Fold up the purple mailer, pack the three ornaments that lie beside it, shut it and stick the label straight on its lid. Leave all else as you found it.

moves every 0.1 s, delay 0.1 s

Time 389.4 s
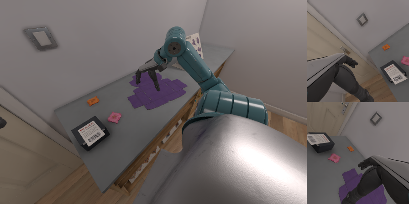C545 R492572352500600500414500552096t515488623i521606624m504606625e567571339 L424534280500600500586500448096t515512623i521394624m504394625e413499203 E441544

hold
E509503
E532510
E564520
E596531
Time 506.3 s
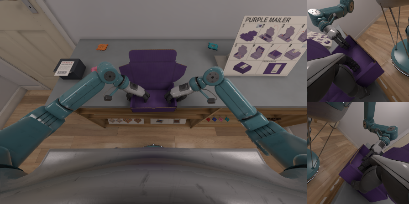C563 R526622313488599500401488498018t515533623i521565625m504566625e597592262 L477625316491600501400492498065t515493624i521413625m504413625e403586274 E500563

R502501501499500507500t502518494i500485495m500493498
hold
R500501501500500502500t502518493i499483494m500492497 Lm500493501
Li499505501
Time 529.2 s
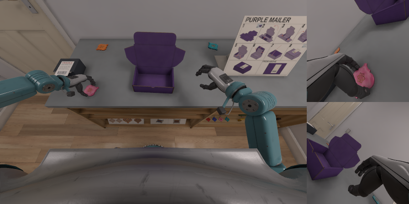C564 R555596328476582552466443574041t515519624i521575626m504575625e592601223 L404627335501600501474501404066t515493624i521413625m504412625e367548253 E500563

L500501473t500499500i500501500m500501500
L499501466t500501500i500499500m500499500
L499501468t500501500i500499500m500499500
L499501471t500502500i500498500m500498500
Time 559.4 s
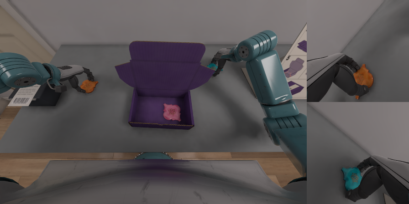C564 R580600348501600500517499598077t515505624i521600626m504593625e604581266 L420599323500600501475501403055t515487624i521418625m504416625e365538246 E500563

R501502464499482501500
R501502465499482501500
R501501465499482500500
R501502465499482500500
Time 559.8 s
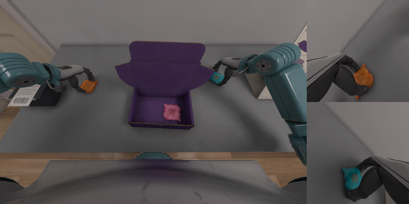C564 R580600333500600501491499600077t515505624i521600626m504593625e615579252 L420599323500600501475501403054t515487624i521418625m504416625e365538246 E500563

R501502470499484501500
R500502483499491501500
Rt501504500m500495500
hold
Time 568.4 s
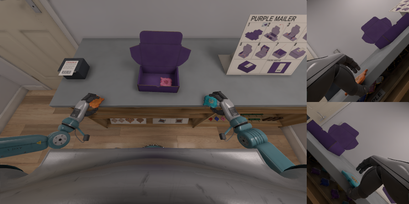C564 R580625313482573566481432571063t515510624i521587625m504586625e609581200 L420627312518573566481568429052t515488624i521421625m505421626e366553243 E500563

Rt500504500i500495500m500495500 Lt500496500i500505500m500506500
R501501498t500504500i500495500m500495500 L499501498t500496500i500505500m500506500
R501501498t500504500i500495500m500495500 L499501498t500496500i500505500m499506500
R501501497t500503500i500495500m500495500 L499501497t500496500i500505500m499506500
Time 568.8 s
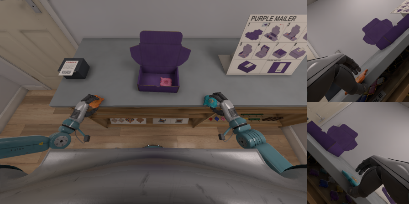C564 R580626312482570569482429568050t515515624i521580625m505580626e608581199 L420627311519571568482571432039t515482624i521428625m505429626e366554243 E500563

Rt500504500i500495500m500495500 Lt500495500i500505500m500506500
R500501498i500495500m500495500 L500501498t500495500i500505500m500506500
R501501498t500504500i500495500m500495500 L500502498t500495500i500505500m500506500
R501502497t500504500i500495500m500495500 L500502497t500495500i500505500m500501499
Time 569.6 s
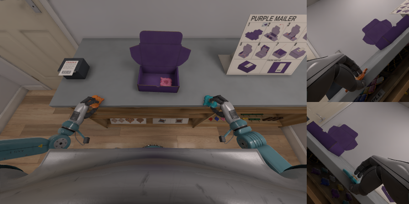C564 R580627311482571568482429568030t515523624i521568626m504567626e608580198 L419628310519570569482571432021t516472625i521438626m504435626e366554243 E500563

R501498497t500504500i500494500m500494500 L499498499t500494498i500508497m500503499
R501497498t500505500i500494500m500494500 L500496500t500493498m500503499
R501497498t500505500i500494500m500494500 L500495500t500492498i500507498m500504499
R500498498t499500500i500494500m500494500 L500496500t501492498i499507498m500504499
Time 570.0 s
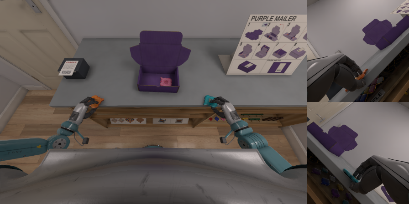C564 R581626309482571568482429568019t515527624i521561626m504560626e609579197 L419627309519571568482571432016t515469624i521440625m504437625e366553242 E500563

Rt500504499i500497499m500498499 L500497500t501492498i499507498
Rt501512497i499493497m500496497 Lt501492498i499508498m500503499
Rt502521493i499490495m501495496 Lt501492498
Rt502520493i499489495m501493496 L500501500t501491498i500509497m500504499
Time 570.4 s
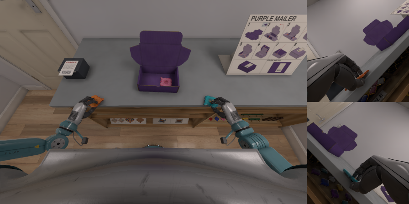C564 R581625309482570569482429568016t515527625i521558626m504558626e609579197 L419625309519571568482571432011t515466623i521441625m504439625e366552241 E500563

Rt501518494i499488495m501491496 Lt502490497i499510496m500505498
Rt501515496i499487495 Lt502489497i499511496
Rm500490496e508494504 Lt502488496i499512496
Rt501514496e512491507 Lt502487496m501506498
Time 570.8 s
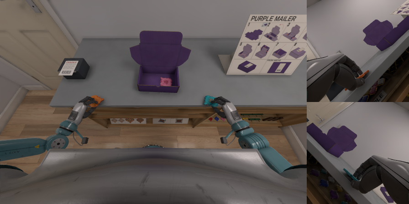C564 R581625309482570569482428567011t516533623i520558625m504559625e609579197 L419625309519570569482571432010t515465623i521442625m504439625e366552242 E500563

Re513490507 Lt502487496i499513495
Re514489509
Re516488512
Re517486514
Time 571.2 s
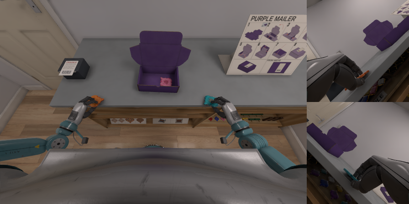C563 R581625309481570569483428567011t515533623i520558625m504559625e614575200 L419625309519570569482571432009t515465623i520442625m504439625e366552242 E500563

R500499500e514487512 L500499500
R500488500e506490501 L500489500
R500478500e500492490 L499479500
R500473499499499499500e497493486 L499473500t502487495i500513495m500505498
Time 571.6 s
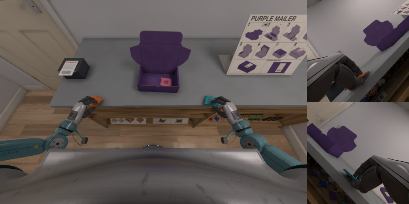C564 R581623309481570569482428568006t515535623i520556625m504556624e619570204 L419623309519570568482571432006t515464623i520443625m505441624e365551241 E500563

R498471502499498499500t501513496i500489496m500496499e498494489 L500471500
R492473508496494500500e501497498 L500469500
R485475513494489500500 L500466500
R480479517493485500500t501514496i500488496m501494498 L501462500
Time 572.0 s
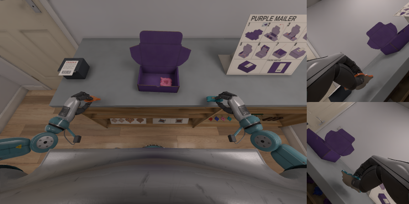C564 R579611310479572566479431569003t515536623i520554625m504554624e619568200 L419611309519571568482571432003t516462622i521445625m504443624e363542235 E500563

R478482519492484500500 L501464500
R476484520491483500500i500487495m501493497e513499539 L500478500t501488496i499513495
R475485520491483499500e515493545
R475485521491483499500e516487550
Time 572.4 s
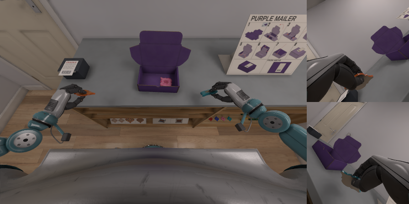C564 R570604317466579551463439570003t515536623i521553625m504554625e624567212 L419598309518571568482570431003t516462622i521445625m504443624e363532229 E500563

R477485521491484500500
R477484520492484500500
R476485520492483500500
R473485521492483500500
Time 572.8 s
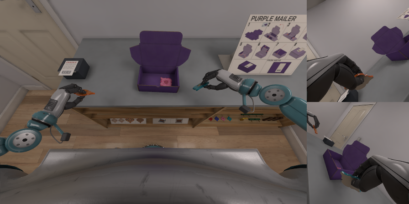C564 R560599324458585533448448567003t515536624i522553625m505554625e628565233 L419598309519571568482571432003t516462622i521445625m504443624e363532229 E500563

R469486522493483499500
R462488523496483499500
R455491522500483499500
R450496520503485499500
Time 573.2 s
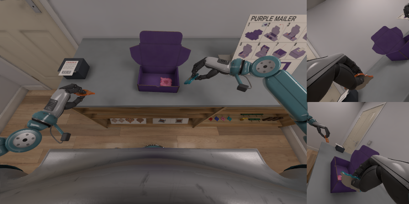C564 R546593333453588510430456556003t515536624i522553625m505554625e619574254 L419598309519571568482571432003t516462622i521445625m504443624e363532229 E500563

R449500519506487498500
R449501518507488499500
R449502518507488499500
R448502518507488499500
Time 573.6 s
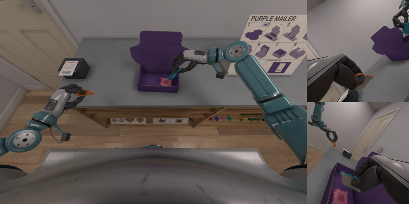C564 R525593341453588506419454537003t515536624i522553625m505554625e603579273 L419598309519571568482571432003t516462622i521445625m504443624e363532229 E500563

R449503517507488499500t502515495
R453508515507490499500
R460515512506492499500 Lt502488496i499514494m500503499
R470522508
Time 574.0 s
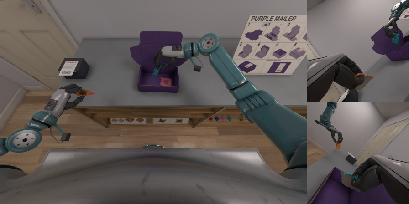C564 R504595348454588506413453518003t516536624i522553625m505554625e584580286 L419598309519571568482571432003t516462622i521445625m504443624e363532229 E500563

R480527504501498500500
R486529501
R489526501
R493520500
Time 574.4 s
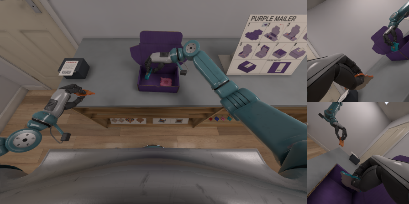C564 R494606351454588506412453512003t516536624i522553625m505554625e574582288 L419598309519571568482571432003t516462623i521445625m504443624e363532229 E500563

R496514500
R498511500
R498509500
R499505500
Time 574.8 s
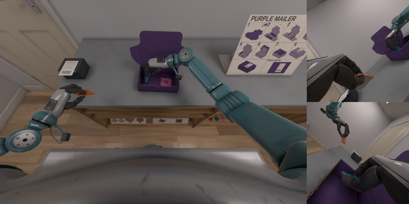C564 R491613351454588506413453512003t516536624i522553625m505554625e571584287 L419598309519571568482571432003t516462623i521445625m504443624e363532229 E500563

hold
hold
hold
Rt502511497i498493497m500496498
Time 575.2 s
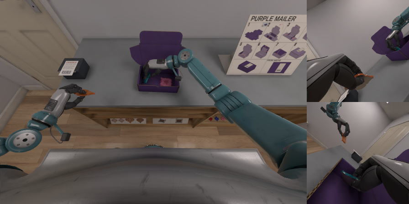C564 R491614351453588506413453513003t516535624i522553625m505553625e570584287 L419598309519571568482571432003t516462623i521445625m504443624e363532229 E500563

Rt500503499i500498499m500499499
Rt500499500i500501500m500501500
Rt500499500i501501500m500502500
Rt500499500i500502500m500502500
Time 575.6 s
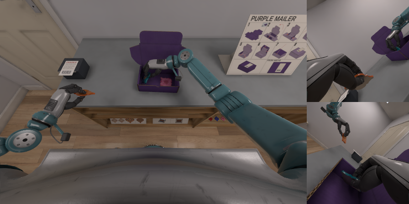C564 R491614351454588506413453513006t516534624i522554625m505554625e570584287 L419598309519571568482571432003t516462623i521445625m504443624e363532229 E500563

Rt500498500i500503500m500503500
Rt500493500i500510500m500509500
Rt500488500i500515500m500514500
Rt500484500i499518500m500517500
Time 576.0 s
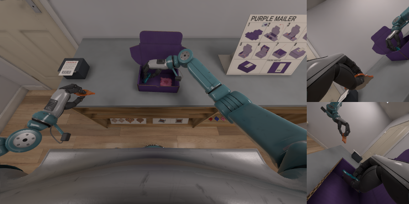C564 R491614351454588506413453513013t515530624i522558625m505558625e570584287 L419598309519571568482571432003t516462623i521445625m504443624e363532229 E500563

Rt500484500i499517500m500516500
Rm500511500
hold
hold
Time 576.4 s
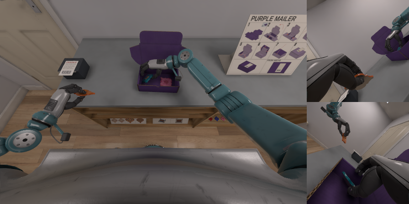C564 R491614351454588506413453513048t515514624i522577625m504576625e570584287 L419598309519571568482571432003t516462623i521445625m504443624e363532229 E500563

hold
hold
R500501500
R501502500
